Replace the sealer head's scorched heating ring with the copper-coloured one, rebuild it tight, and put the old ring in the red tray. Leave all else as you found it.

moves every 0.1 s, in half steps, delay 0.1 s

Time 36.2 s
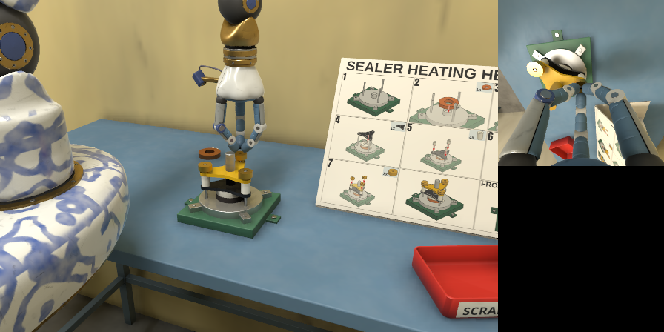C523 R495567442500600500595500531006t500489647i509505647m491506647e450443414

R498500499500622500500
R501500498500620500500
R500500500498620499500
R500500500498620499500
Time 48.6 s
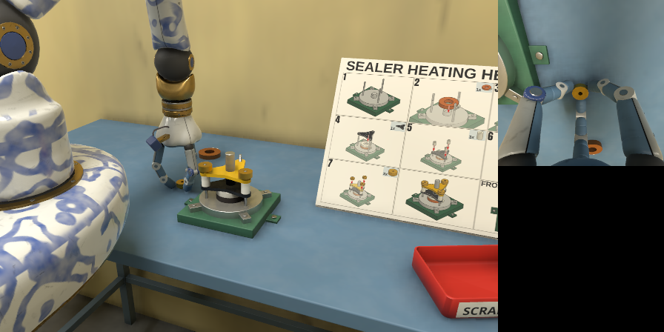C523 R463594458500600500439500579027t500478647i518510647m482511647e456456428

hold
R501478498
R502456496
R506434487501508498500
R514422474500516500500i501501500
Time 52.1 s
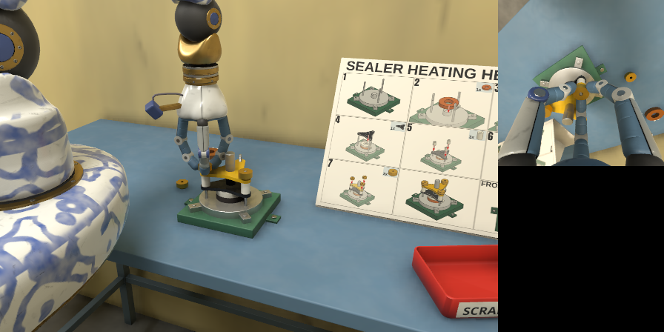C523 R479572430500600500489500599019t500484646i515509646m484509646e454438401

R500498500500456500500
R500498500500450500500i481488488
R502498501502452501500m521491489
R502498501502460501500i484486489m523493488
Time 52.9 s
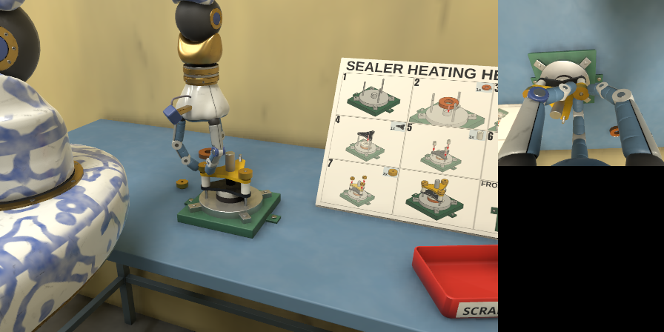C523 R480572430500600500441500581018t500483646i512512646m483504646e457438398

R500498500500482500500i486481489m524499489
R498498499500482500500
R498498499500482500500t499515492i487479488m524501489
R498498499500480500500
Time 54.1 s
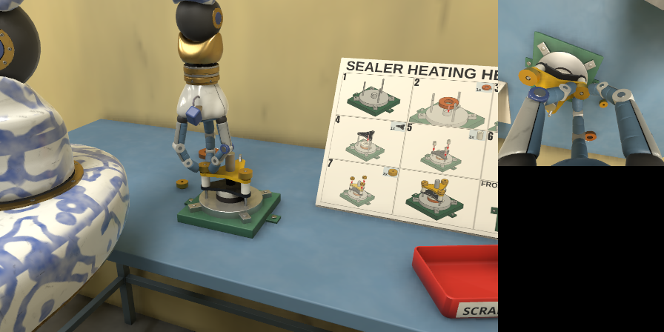C523 R480572430500600500415500552018t500484646i513512646m484503645e459438396

R496498498500482500500t499515492i488475487m525506489
R496500498500488500500
hold
hold
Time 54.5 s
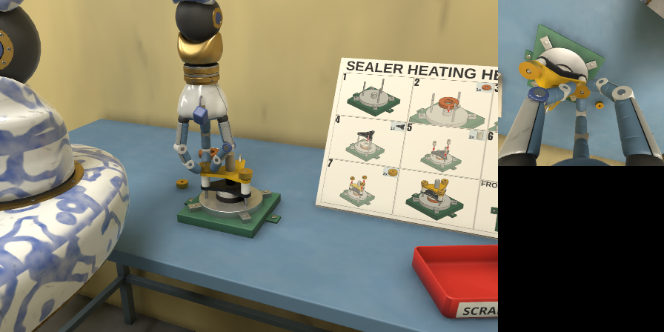C523 R480572431501600500411501545019t500484646i520504647m489510645e460438396

Rt499515492i480486487m517498491
R498498499500500500500t499515492i478489487m515496492
Rt499515492i477490487m514494492
Ri476490487m513494493
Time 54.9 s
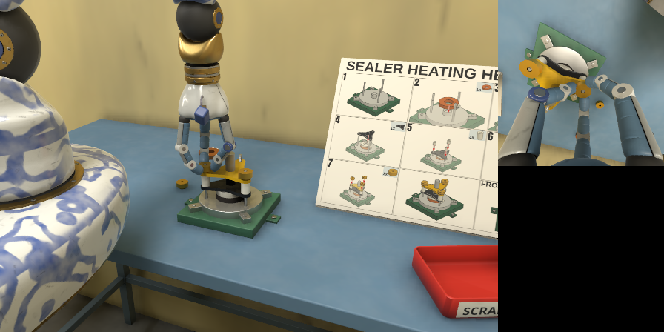C523 R480572431501600500410501544019t500484646i522503647m491512644e460439396

Ri475491487m512493493
R500500500
Ri474492487m512492493
hold
Rt500514493i473493487m511491493
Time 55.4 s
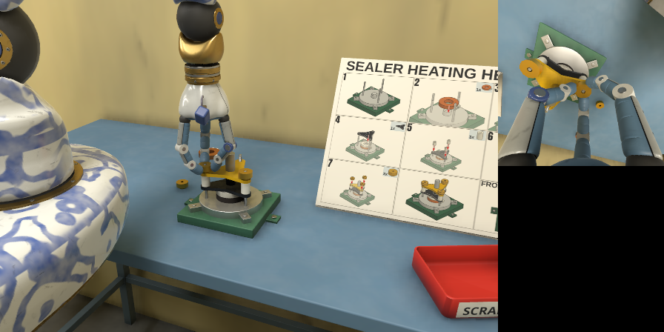C523 R480572431501600500410501544019t500485645i522504647m491511644e460439396

Rt500513494i474492487m511492494
R497498497t500506497i487497495m505496497
R494498493t500500499i500499500m501500500
R493498492t500499500i501500500m500501500
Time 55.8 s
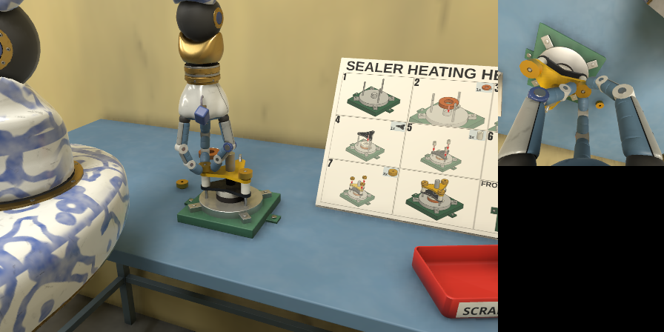C523 R480572431501600500410501544020t500483646i521505647m489511645e460438396

Rt500499500i502500500m500501500
R495500496499500502500t500500499i503501500m500502499
Rt500500499i502501500
Rm502501498
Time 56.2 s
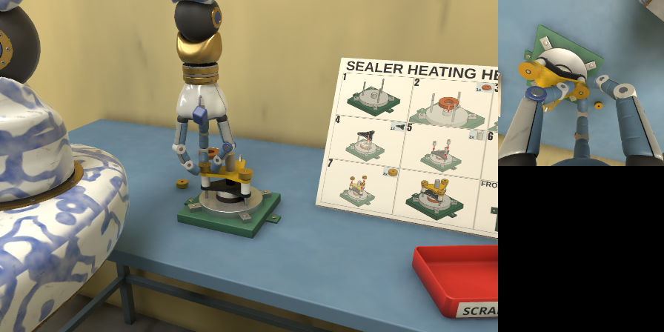C523 R480572430500600500410500544026t500480646i524505647m486512646e460438396

Rm503501498
Rt500502499
Rm503500499
R501490498t500503499m503499499
R501474498t500499500i498502500m499498500
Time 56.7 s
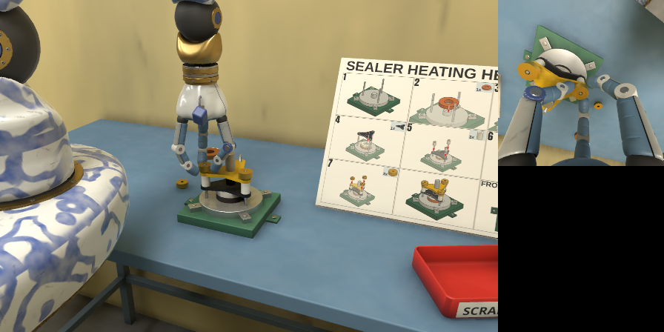C523 R479572430500600500410500544027t500480646i524506647m486514645e459438395

R501462498500510500500t500498501i490502500m495497502
R500460500500526500500i486499500m494498502
R502468501500556500500t500505498i490499496m503494498
R502482501500592500500t500502500i497500499m501498500
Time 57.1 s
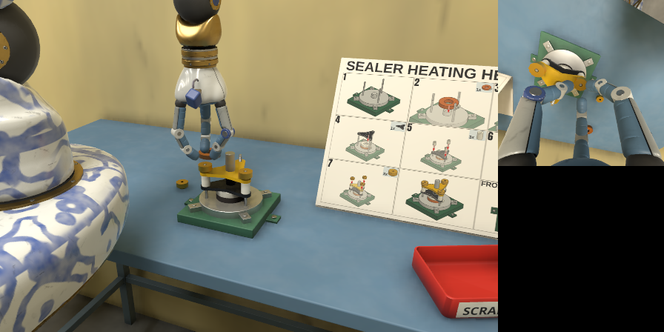C523 R480564430500600500422500562021t500479646i513506647m483511646e453434391

R500494500500614500500t500507501i497499500m506496501
R500500500500620500500t500501501i499500501m500500501
R500500500500620500500t500507497i489494495m509495496
R500500500500622500500t500503500i498499500m502499500
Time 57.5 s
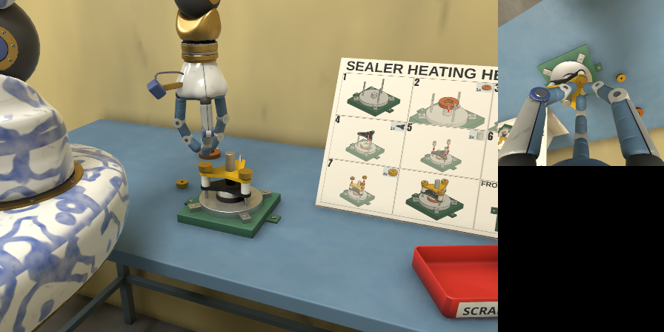C523 R480563430500600500497500600011t500485646i509505645m488507646e449434394

R500500500498620499500t500503501m502499501
R500500500498620499500t500501502m500500502
R500498500500620500500t500503498i496498498m504497498
R500498500500622500500t500510495i488493493m512493493
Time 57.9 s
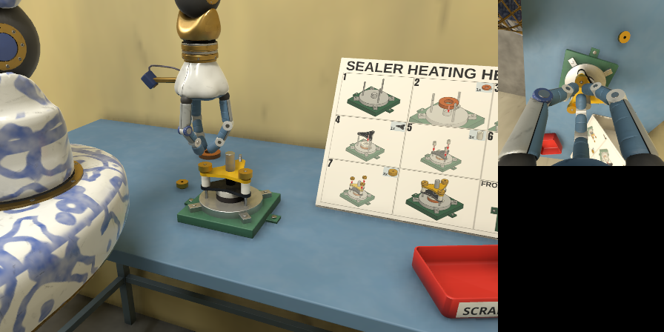C523 R480563430500600500575500566006t500488646i508505646m490506646e447434397

R500500500500622500500t500503499i498499499m502499499
R500500500501620498500t500506498i494497497m507497497
R501500498499622497500t500500501i500501500m501500500
R500500500498622499500t500498502i504502502m498501502
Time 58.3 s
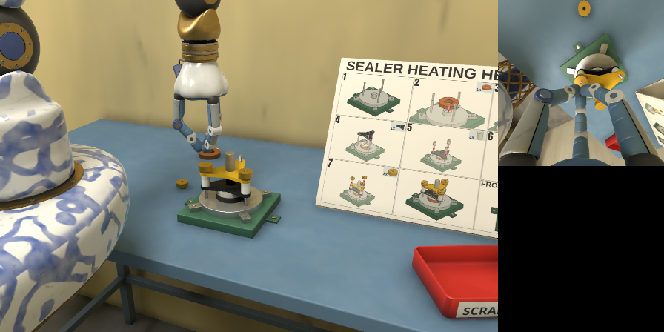C523 R480563430500600500598500481000t500492645i506503645m493504645e443434399

R500506500500620500500
R500514500501620498500
R500518500501620498500
R500520500500620500500
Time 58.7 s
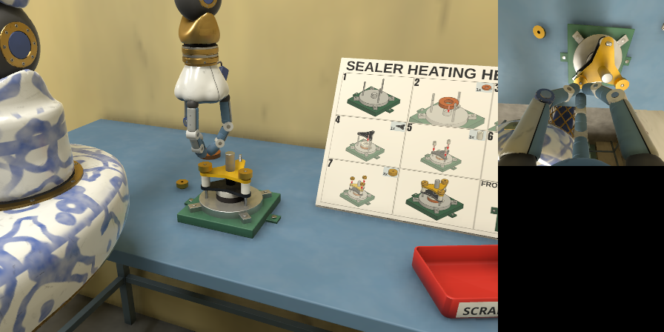C523 R480566430500600500547500412005t500489647i509505646m491505647e441436405

R500522500500590500500
R500526500498542499500
R500520500500478500500
R499512497500420500500t500499500
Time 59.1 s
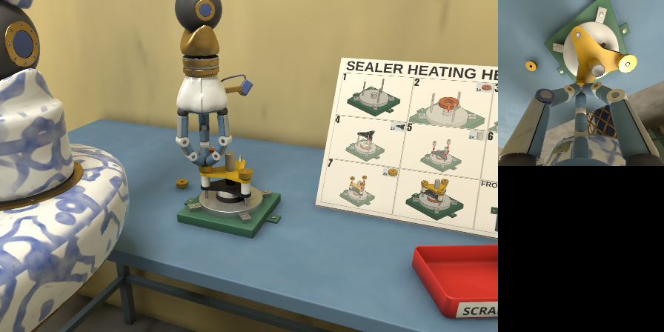C523 R480569430500600500516500401005t500490646i509506646m491505646e442438409

R499512497500388500500m500501500
R499512497500376500500t500498501
R499512497499376502500m500502501
R499512497497374501500i501500501m500503501
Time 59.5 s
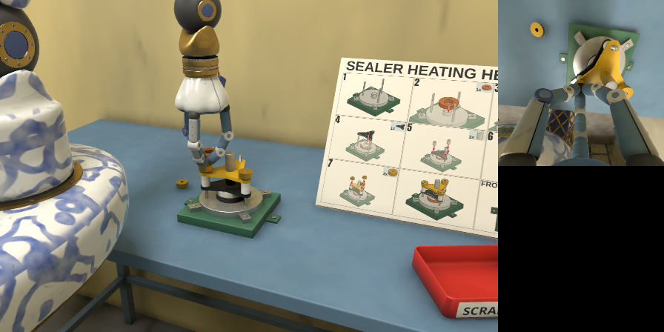C523 R480569430500600501584500446005t500490646i509505646m490504646e446437405

R499512497499374502500
R499512497499374502500
R499512497499374502500
R499512497500376500500t500497502i501500502m500503502
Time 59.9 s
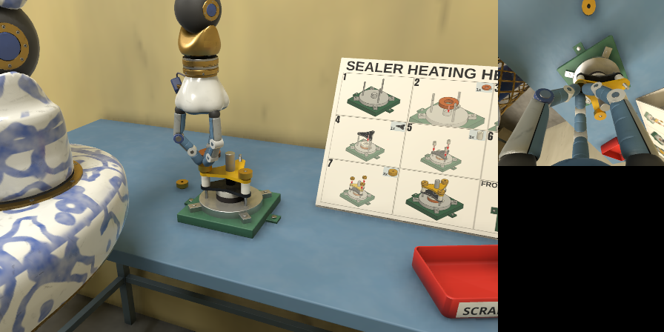C523 R480569430500600500594500533005t500490646i509506646m490504646e450436401

R501512498500376500500m500504502
R501512498499374502500
R501512498497376501500
R501512498500376500500e534508483
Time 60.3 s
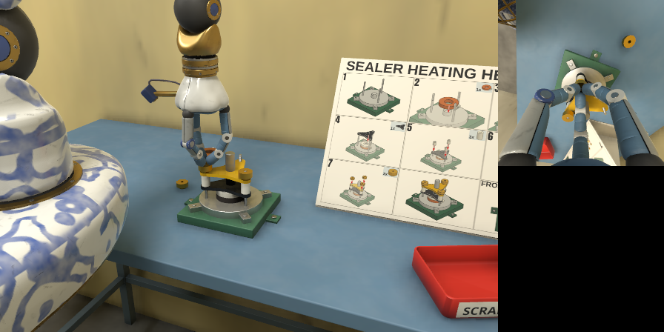C523 R479569430500600500533500594004t500490646i509505646m491504646e454436397

R501512498500374500500t500496502
R501512498499374502500i502500502m500505502
R501512498497376501500
R501512498500376500500
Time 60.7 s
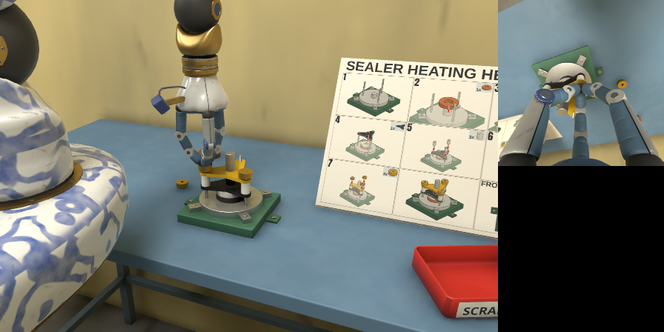C523 R479569430500600500447500585004t500490647i509505647m491504647e460437392

R501512498500376500500i503500501m500506501
R503512499500376500500
R502512501500406500500t500496501
R500512500500454500500
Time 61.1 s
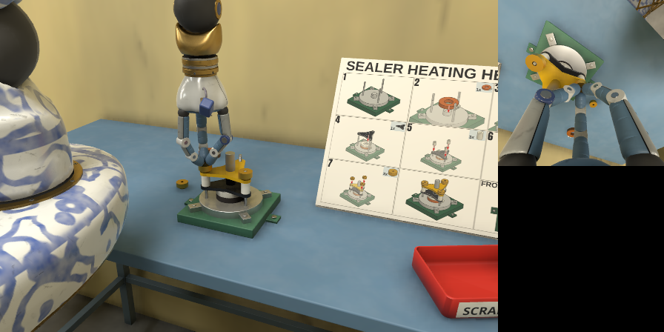C523 R480569430500600500402500520004t500490646i509506646m491505646e464438388

Rt500495502m499506502
Rm499507502
Ri503501502
R502512501500466500500
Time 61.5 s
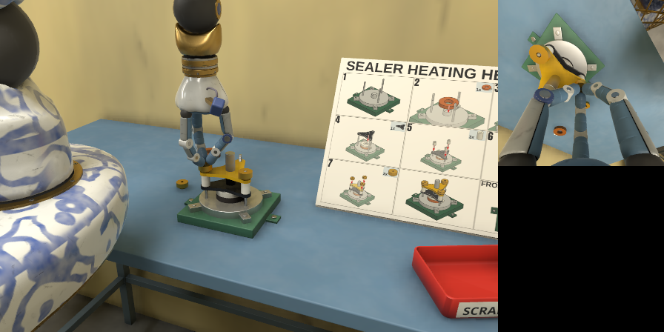C523 R479569430500600500401500515005t500490646i509505646m491504646e465438387

R502512501500418500500
R502512501500388500500m499508502
R500512500500378500500
R500510500500406500500t500495503
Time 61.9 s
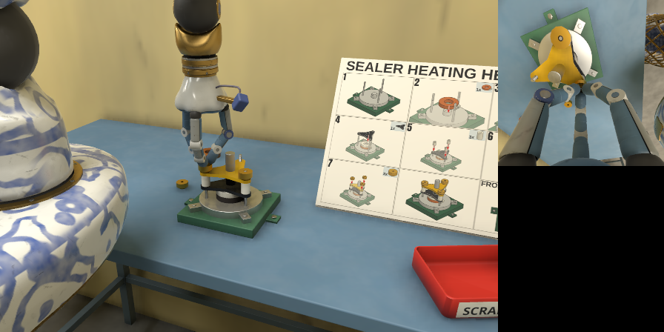C523 R480569430501600500415501447005t500490646i509505646m492506646e469440383

R502510501500454500500t500495503
Rm497506503
Rt500494503
hold
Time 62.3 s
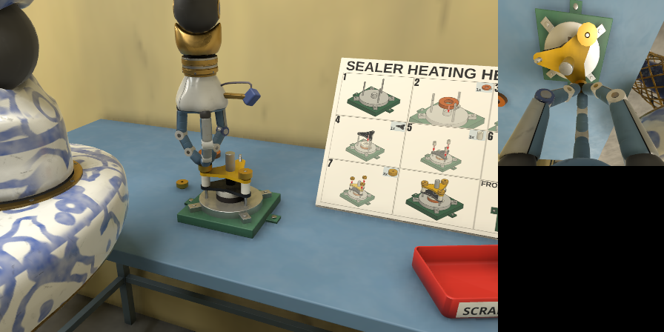C523 R480569430501600500427501432005t500490646i509505646m492507646e471441382

R500506500m496504502
R500496500i504501502
R500492500499530502500m495504502
R502494501500578500500t500497501i500501500m498500501
R502498501500610500500t500503498i498500499m501496499
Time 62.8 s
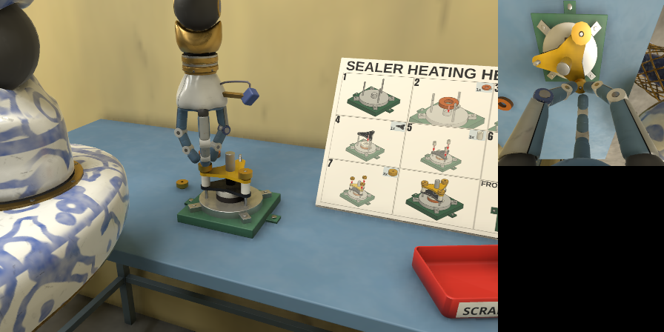C523 R480568430500600500412500453014t500484649i512506648m488511648e468440383

R500498500500620500500t500504498i497499499m502495499
R500498500500620500500t500504498i498499499m502496498
R500500500498620499500
R500500500498622499500
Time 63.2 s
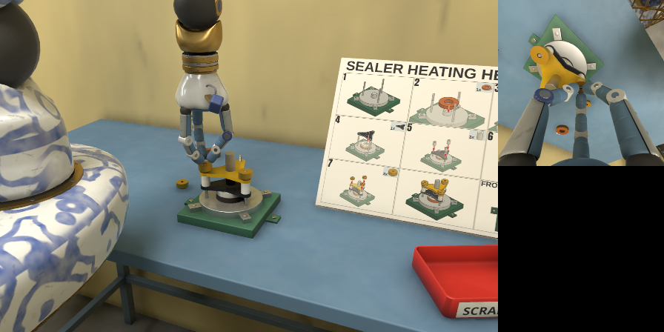C523 R479568430500600500408500539007t500488647i510506647m490506647e462437388

R500500500500622500500
R500500500500620500500
R500500500498622499500
R502500501498620499500
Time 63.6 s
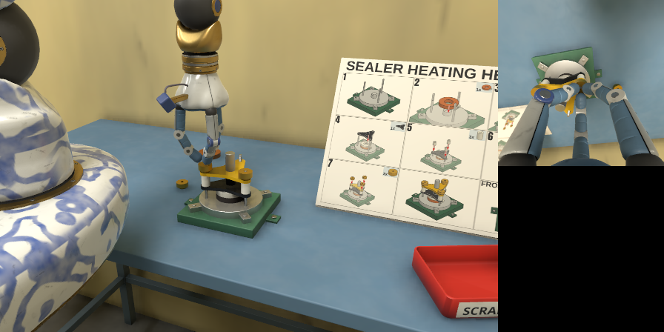C523 R479568430500600500473500596006t500489647i510505647m490505646e457436393

R500500500500622500500
R501500498500620500500
R501500498500620500500e485500513
R500500500499622497500
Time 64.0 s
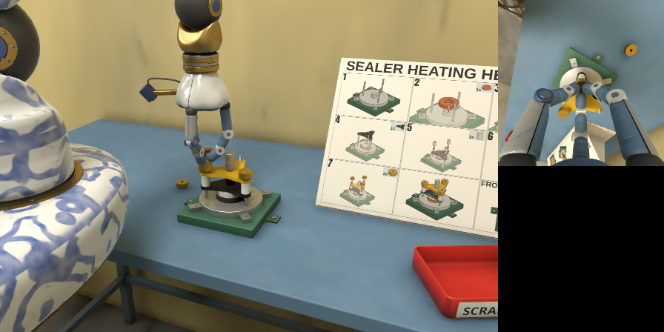C523 R480568430500600500559500581006t500489647i510505647m490505646e453436396

R500500500498620499500
R500500500500620500500
R500500500500620500500
R500500500501620498500
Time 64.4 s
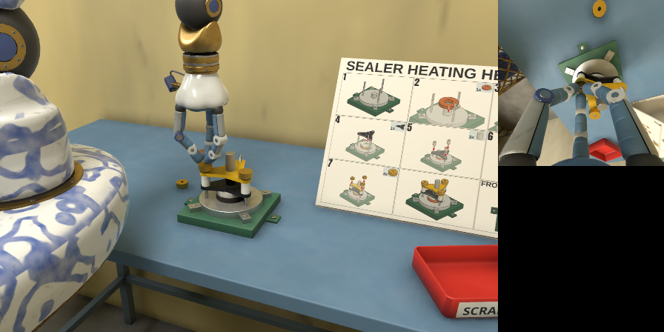C523 R480568430500600500600500505006t500489647i510505647m490505646e449436400

R500500500499622497500
R500500500498620499500
R500500500500620500500
R500500500501622498500e485502513
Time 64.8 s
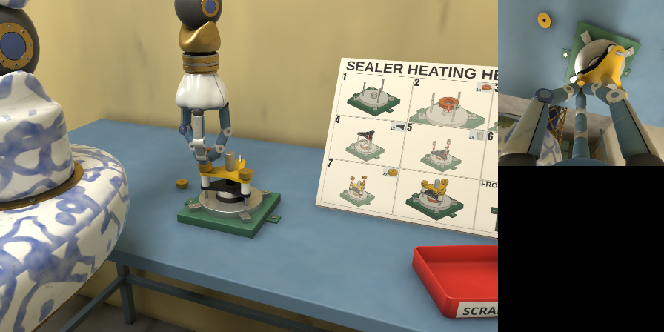C523 R480568430500600500566500425006t500489647i510505647m490505646e445436404

R498500499499620497500
R500506500500590500500
R500516500500542500500
R501516498500480500500
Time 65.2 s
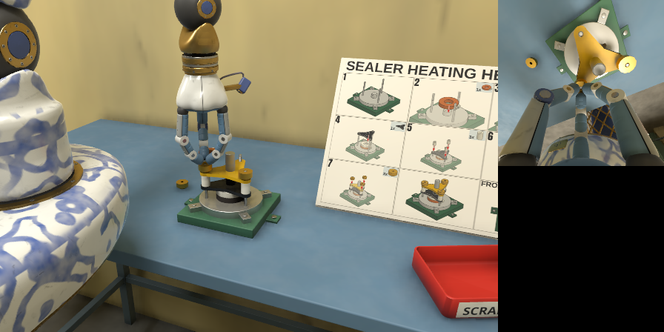C523 R480569430500600500508500400006t500489646i509506646m490505646e443437407

R498510499500420500500
R498510499499386502500
R499510497499376502500m500500501
R499510497499374502500
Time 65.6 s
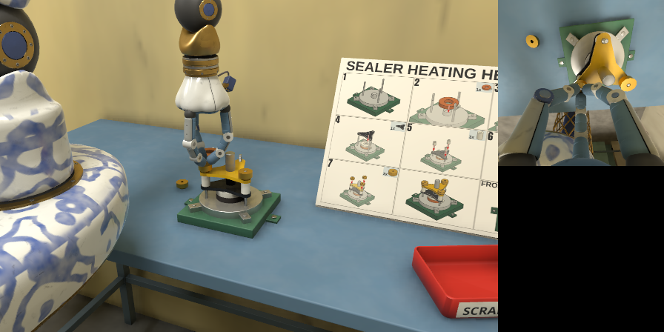C523 R480569430500600501571500429006t500489646i509506646m490505646e447437404

R499510497500376500500i501499501
R499510497500374500500
R498510499499376502500t500500501m500501501
R498510499497376501500i501500501
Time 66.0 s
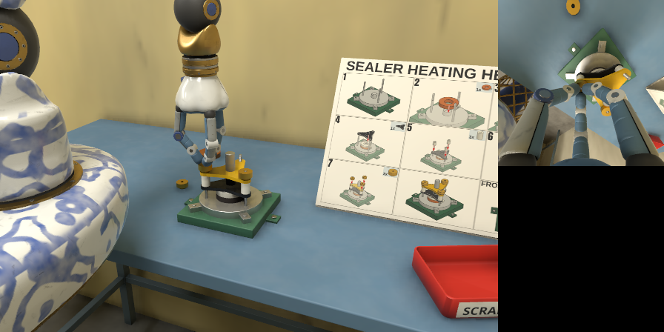C523 R480569430501600501600499500005t500489646i509505646m491505646e450436401

R499510497500374500500
R501510498499374502500
R501510498499376502500
R501510498499376502500i502499501
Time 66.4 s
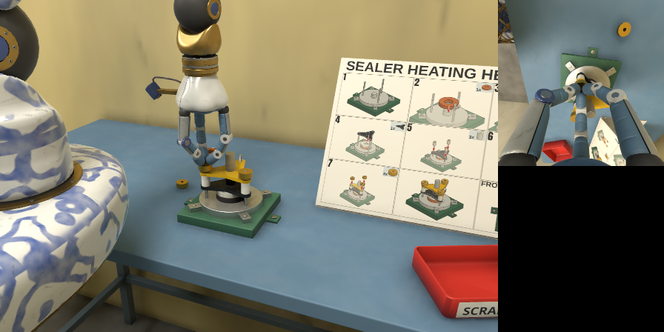C523 R480569430500600500554500584005t500490647i509506647m491505647e455436396

R501510498500374500500t500498501m499501501e533508480
R500510500500376500500
R501510498499374502500i502498501
R501510498499376502500
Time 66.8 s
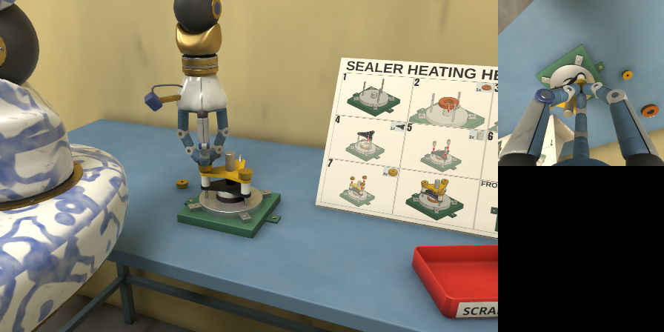C523 R480569430500600500467500594005t500490647i509506647m491505647e460437391

R500510500500376500500
R501510498500376500500
R501510498500376500500t500498501m498501501
R501510498500408500500
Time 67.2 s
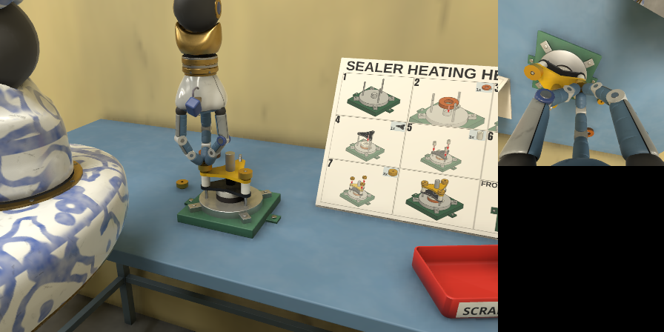C523 R479569430500600500410500544005t500490647i509506647m491505647e464438388

R500510500500454500500
Rt500497501
hold
R503510499m498502501
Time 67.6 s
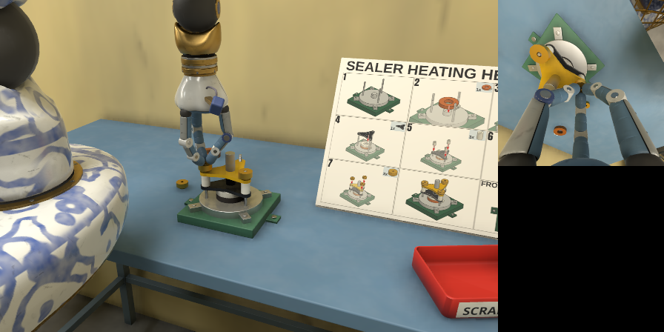C523 R479569430501600500401501515005t500489646i509505646m491505646e466439386

R503510499499466502500i503499501
R503510499499418502500
R502510501500386500500
R502510501502378501500m498503501
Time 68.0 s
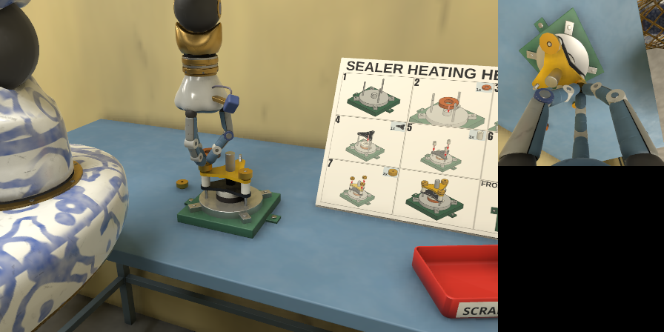C523 R479569430501600500406500467005t500489646i509506646m491505646e470441383

R502510501502406501500
R502510501500454500500i503499501
R500508500500486500500i504498501
hold
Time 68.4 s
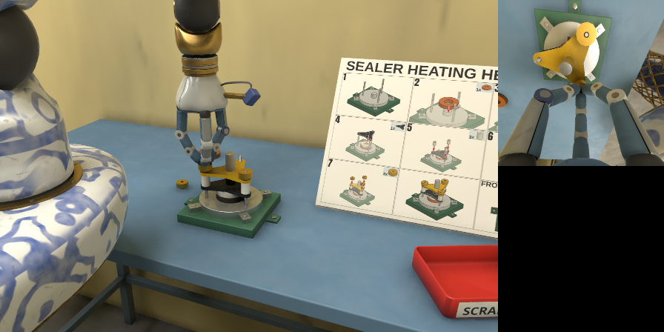C523 R480569430501600500427500432005t500489646i509506646m491505646e473442380

Rm498502502
hold
R502504501t500497502
R502494501
R502492501500530500500i503500502e492494498
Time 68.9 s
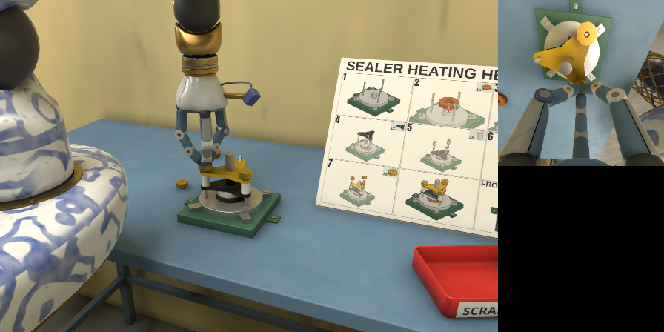C523 R479569430500600500427500432006t500489647i511504647m491506647e473442379

R500494500500578500500t500499500i499501500m500501500e481488513
R500498500500610500500t500502499i497502499m501499499
R500498500498618499500
R500498500498620499500m501498499
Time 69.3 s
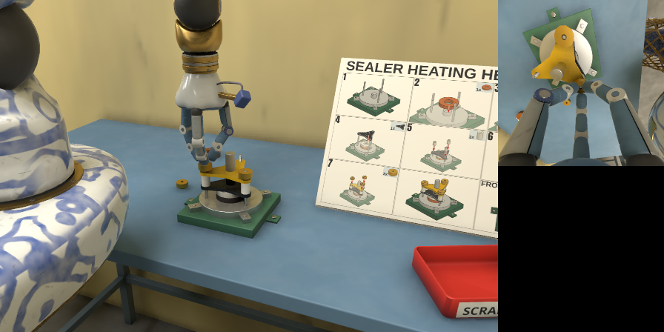C523 R480568430500600500401500485008t500488647i511505647m490507647e467439383

R500500500500620500500
R500500500500622500500
R500500500500620500500
R500500500500622500500
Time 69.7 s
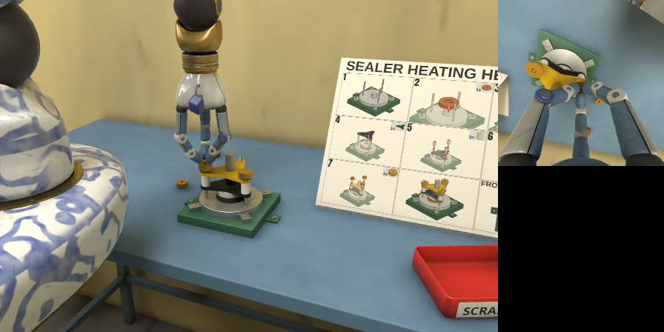C523 R480568430500600500426500567006t500489647i510506646m490505647e461437388

R500500500498622499500
R500500500498620499500
R500500500500620500500
R500500500500622500500
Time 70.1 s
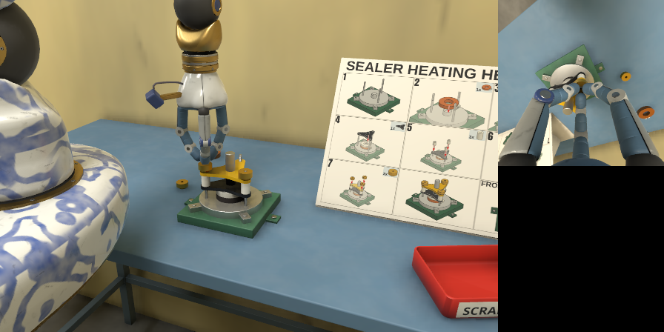C523 R479568430500600500506500600006t500489647i510506646m490505647e456436393

R500500500500622500500
R500500500500620500500
R501500498498622499500e485500513
R500500500498620499500
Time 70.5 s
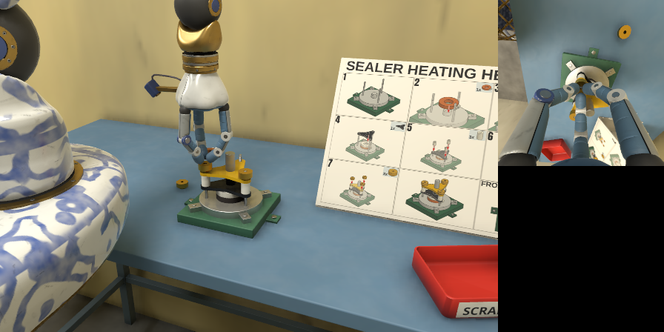C523 R480568430500600500582500557006t500489647i510506646m490505647e453436396

R500500500501620498500
R500500500501620498500
R500500500500620500500
R500500500500622500500
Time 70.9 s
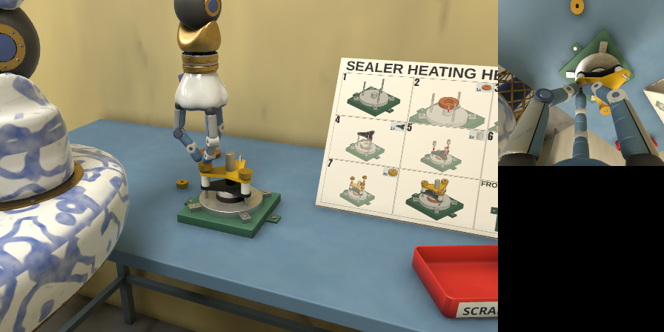C523 R480568430500600500596500471006t500489647i510506646m490505647e449436400

R500500500498622499500
R500500500498622499500
R500500500501618498500
R501506498501588498500
